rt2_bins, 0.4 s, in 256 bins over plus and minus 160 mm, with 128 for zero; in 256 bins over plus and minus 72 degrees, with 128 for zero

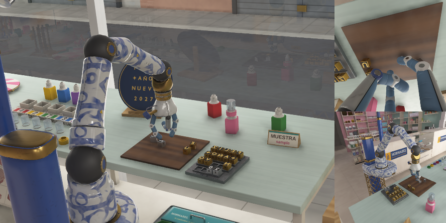R 549 -19 66, 0 1 -100, 75 66 1, 35, tips 0 28 103, 23 13 147, -19 11 147. Base. Camera -1085 -831 938, 83 41 -39, 41 -91 -9

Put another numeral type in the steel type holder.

0 157 181 122 127 129 104 193 128 128 128 128 128 128 128 128 128 128 128 128
